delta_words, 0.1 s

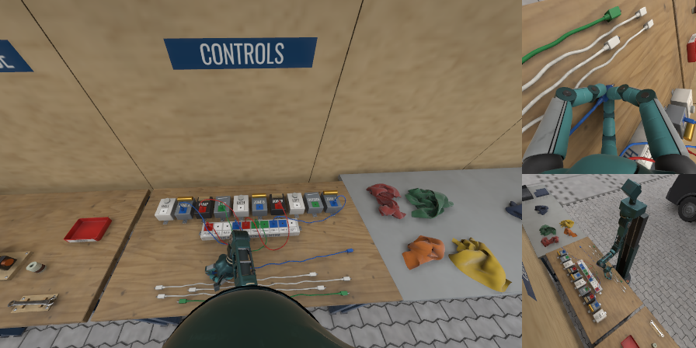R -217 846 221, -71 71 -4, -41 -37 83, 6, tips 0 -14 150, 4 3 146, -14 8 151. Base. Camera 875, 0 72 70, 100 0 0

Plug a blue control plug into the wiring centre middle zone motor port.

R right 6 up 18 near 2 tipaway 5 cw 3 tipleft 2 close 6t500505498i503502502m509494496 B500500500
